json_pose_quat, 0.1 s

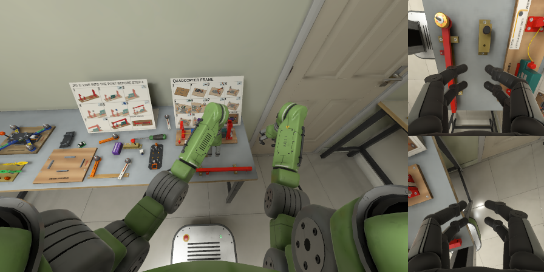R 526 -351 112, 20 -6 -98, -27 -96 0, 32, tips 19 -24 147, 18 24 147, -18 24 147, -18 -24 146. L 494 -59 100, 1 0 -100, 100 1 1, 31, tips 18 24 147, 18 -23 147, -18 -24 147, -18 24 147. Base. Head -2 54. Camera 107 -4 744, 59 -2 -81, -3 -100 0
{"right": {"position": [0.526, -0.351, 0.112], "rotation": [0.017, 0.985, -0.136, 0.105], "gripper": 0.032, "thumb": [0.019, -0.024, 0.147], "index": [0.018, 0.024, 0.147], "middle": [-0.018, 0.024, 0.147], "ring": [-0.018, -0.024, 0.146]}, "left": {"position": [0.494, -0.059, 0.100], "rotation": [0.002, 0.704, 0.711, 0.002], "gripper": 0.031, "thumb": [0.018, 0.024, 0.147], "index": [0.018, -0.023, 0.147], "middle": [-0.018, -0.024, 0.147], "ring": [-0.018, 0.024, 0.147]}, "base": [0.000, 0.000, 0.000], "head": [-0.030, 0.938]}

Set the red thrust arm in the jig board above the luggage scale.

{"right": {"position": [0.524, -0.358, 0.112], "rotation": [0.020, 0.986, -0.135, 0.098], "thumb": [0.019, -0.024, 0.146], "index": [0.018, 0.023, 0.147], "ring": [-0.018, -0.023, 0.146]}, "left": {"position": [0.450, -0.097, 0.095], "rotation": [0.001, 0.706, 0.708, 0.002], "thumb": [0.018, 0.023, 0.146], "index": [0.018, -0.024, 0.147]}}
